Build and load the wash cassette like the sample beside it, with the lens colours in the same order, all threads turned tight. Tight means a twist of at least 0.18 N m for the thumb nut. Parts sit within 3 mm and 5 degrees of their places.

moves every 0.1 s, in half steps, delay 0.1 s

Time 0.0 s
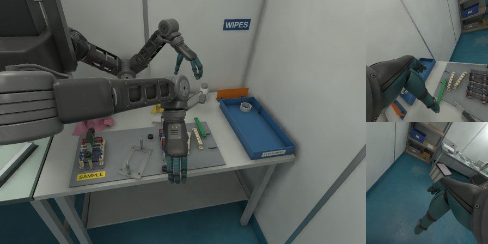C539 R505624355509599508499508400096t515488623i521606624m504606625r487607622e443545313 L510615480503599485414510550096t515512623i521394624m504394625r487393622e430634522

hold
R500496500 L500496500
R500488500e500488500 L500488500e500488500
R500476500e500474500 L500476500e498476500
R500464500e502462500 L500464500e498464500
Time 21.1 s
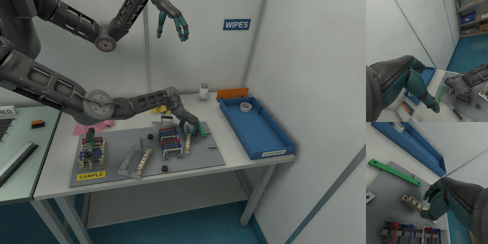C539 R514676438496598482600502491028t515525624i524568625m506569625r490540566e435597384 L491571476503599485414510549096t515512623i521394624m504394625r487393622e411590518

hold
hold
R500510498
R500522496500502498500
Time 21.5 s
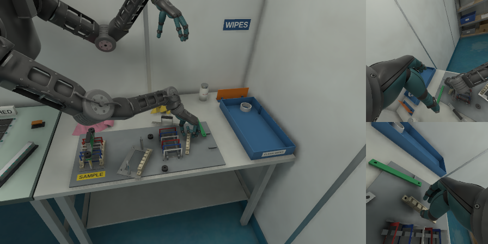C539 R514676438496598482600502491028t515525624i524568625m506569625r490540566e435597384 L491571476503599485414510549096t515512623i521394624m504394625r487393622e411590518

R500530498e502494516
R500532500e506488518
R502524500e506488518
R500516500e502492514
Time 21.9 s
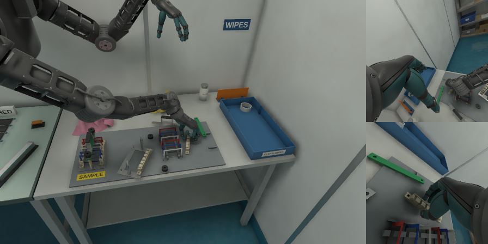C539 R514682438497598482600501490028t515525624i524568625m506569625r490540566e436596387 L491571476503599485414510549096t515512623i521394624m504394625r487393622e411590518

R500508500e502496508
Re502500502
hold
hold
Rt500505500i500496500m500496500
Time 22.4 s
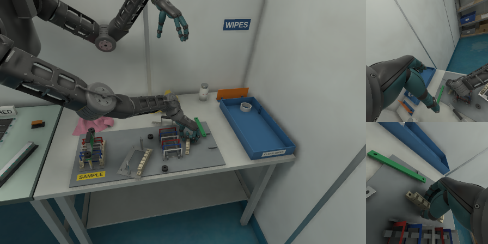C539 R514684438497598482600501490028t515525624i524568625m506569625r490540566e436595389 L491571476503599485414510549096t515512623i521394624m504394625r487393622e411590518

hold
Rt500505500i500496500m500495500
Rt500504500i500496500m500495500
Rt500504500i500496500m500495500
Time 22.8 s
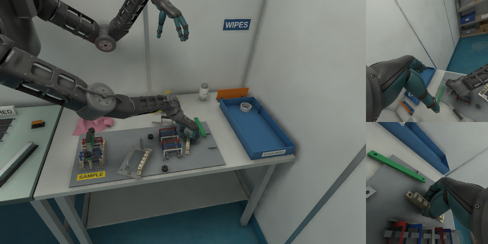C539 R514684438497598482600501490019t515530624i524564625m506564625r490540566e436595389 L491571476503599485414510549096t515512623i521394624m504394625r487393622e411590518

Rt500504500i500496500m500495500
Rt500504500i500496500m500498500
Rt500503499i499499500m500499499
Rt500508497i499497499m500496498r500501498
Rt501513495i499495498m499494497r500500497
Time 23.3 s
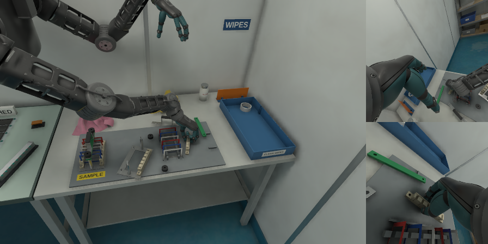C539 R514684438497598482600501490013t515533625i524561626m506561625r490540566e436595389 L491571476503599485414510549096t515512623i521394624m504394625r487393622e411590518

R500498500t501513495r500500497
R500486500t501513496i499493498m499493497r500500497
R500472500m500493497r500500497e516496472
R498456498500498500500r500500497e521494458
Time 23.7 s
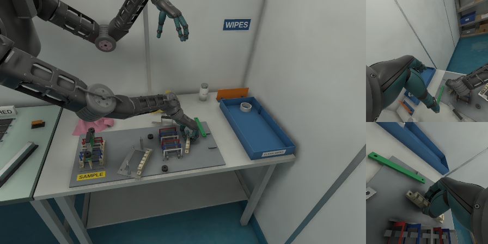C539 R514682438497598482600501490011t515534624i524561625m506561625r490540562e436595388 L491571476503599485414510549096t515512623i521394624m504394625r487393622e411590518

R498438496500494500500r500500497
R492418494500488502500
R486406492500482500500r500501497
R478404490500474500500
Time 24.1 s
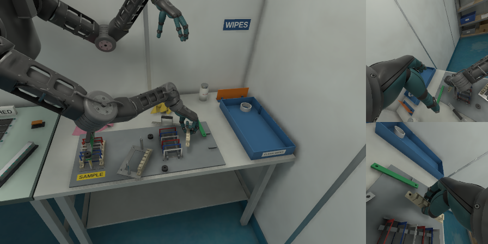C539 R513667437498598482600501497011t515534624i524560625m506560625r490540559e440594376 L491571476503599485414510549096t515512623i521394624m504394625r487393622e411590518

R472410486498468500500
R470424486498464500500r500501499
R470436486500464500500
R470448486500464502500
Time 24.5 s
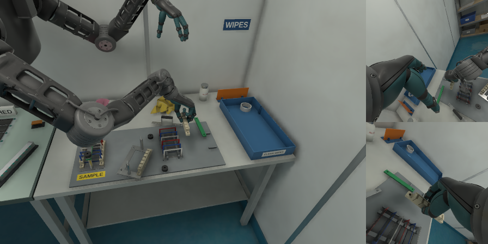C539 R508649435503598482598501521011t515534624i524560625m506560625r490542556e442593359 L491571476503599485414510549096t515512623i521394624m504394625r487393622e411590518

R470456486500462502500
R472462486500462500500
R470466484500464500500
R470470484500464500500
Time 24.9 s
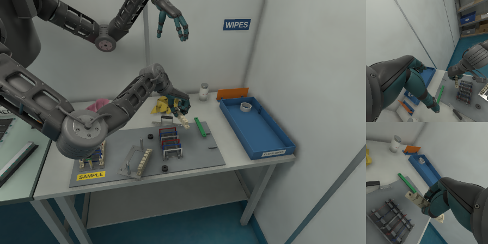C539 R501639432507598484588501548011t515534624i524560625m506560625r490542556e442589346 L491571476503599485414510549096t515512623i521394624m504394625r487393622e411590518

R470474486500464500500
R470476486500464500500
R470480484500462502500
R472482484500462502500
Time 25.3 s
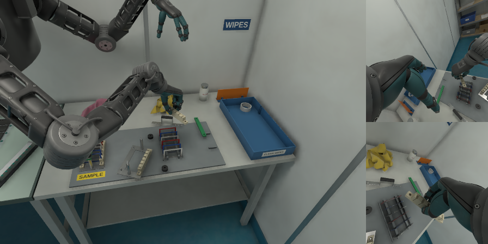C539 R495634429511598487571501570011t515534624i524560625m506560625r490542556e441585335 L491571476503599485414510549096t515512623i521394624m504394625r487393622e411590518

R472484484500464500500
R470486486500464500500
R470490484500464500500
R472492484500464500500
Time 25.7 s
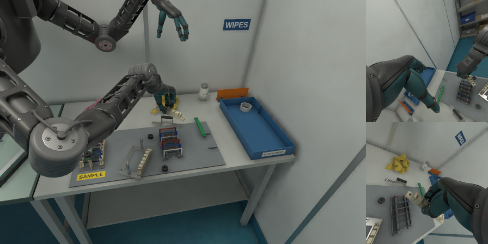C539 R488630426514599491549501587011t515534624i524560625m506560625r490542556e439581326 L491571476503599485414510549096t515512623i521394624m504394625r487393622e411590518

R472492484500464500500
R470494484500464502500
R470496484500464502500
R472498486500462500500
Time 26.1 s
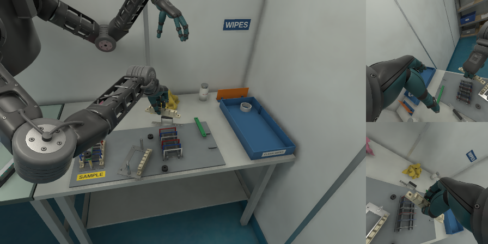C539 R482629423515599495524501597011t515534624i524560625m506560625r490542556e437576320 L491571476503599485414510549096t515512623i521394624m504394625r487393622e411590518

R472500486500462500500
R472502484500464500500
R472504484500464500500
R472506484500462500500
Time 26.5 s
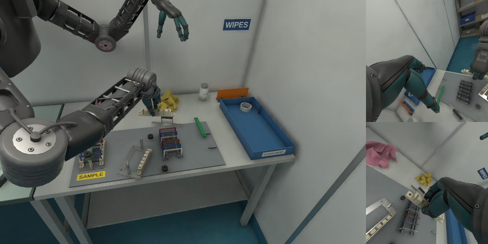C539 R475629420516599500496500600011t515534624i524560625m506560625r490542556e436573316 L491571476503599485414510549096t515512623i521394624m504394625r487393622e411590518

R472508484500462500500
R472510484500464500500
R470510484498464500500
R472512486498464500500
